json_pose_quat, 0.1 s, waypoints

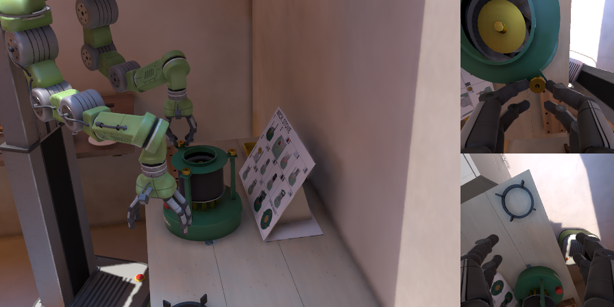R 550 -481 249, 0 0 -100, -100 -5 0, 119, tips 19 -67 146, 18 68 147, -18 67 147, -18 -68 147. L 445 -29 244, 0 0 -100, -95 -31 0, 22, tips 19 19 147, 18 -19 147, -18 -19 147, -18 19 147. Base. Camera 1011 -1473 1034, -23 84 -48, 97 25 -2
{"right": {"position": [0.550, -0.481, 0.249], "rotation": [0.001, -0.724, 0.690, -0.001], "gripper": 0.119, "thumb": [0.019, -0.067, 0.146], "index": [0.018, 0.068, 0.147], "middle": [-0.018, 0.067, 0.147], "ring": [-0.018, -0.068, 0.147]}, "left": {"position": [0.445, -0.029, 0.244], "rotation": [0.001, -0.810, 0.587, -0.002], "gripper": 0.022, "thumb": [0.019, 0.019, 0.147], "index": [0.018, -0.019, 0.147], "middle": [-0.018, -0.019, 0.147], "ring": [-0.018, 0.019, 0.147]}, "base": [0.000, 0.000, 0.000]}

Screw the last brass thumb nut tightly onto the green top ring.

{"right": {"rotation": [0.001, -0.726, 0.687, -0.002], "thumb": [0.019, -0.068, 0.146], "index": [0.018, 0.069, 0.147], "middle": [-0.018, 0.068, 0.148], "ring": [-0.018, -0.067, 0.147]}, "left": {"position": [0.444, -0.030, 0.244], "rotation": [0.001, -0.842, 0.540, -0.001], "gripper": 0.004, "thumb": [0.019, 0.005, 0.140], "index": [0.018, 0.003, 0.137], "middle": [-0.018, 0.002, 0.137], "ring": [-0.018, -0.002, 0.137]}, "base": [0.000, 0.000, 0.001]}
